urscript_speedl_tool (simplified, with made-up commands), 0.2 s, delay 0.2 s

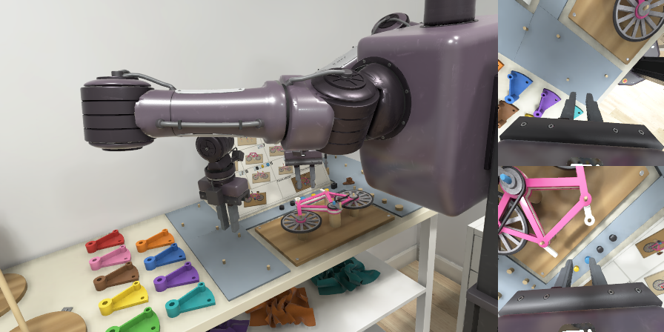R 115 500 1039, 1 100 -1, -98 1 20, 31. L -104 446 752, 0 100 0, 85 0 -52, 19. Base. Camera 1376, -5 37 93, 99 13 0

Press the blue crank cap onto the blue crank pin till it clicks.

right: speedl(in_tool([-0.021, 0.017, 0.039, 0.00, 0.00, 0.00]), a=5)
right: rq_move(184)
left: speedl(in_tool([0.000, 0.000, 0.000, 0.00, 0.00, 0.00]), a=5)
left: rq_move(211)
set_base([0.000, 0.000, 0.00])
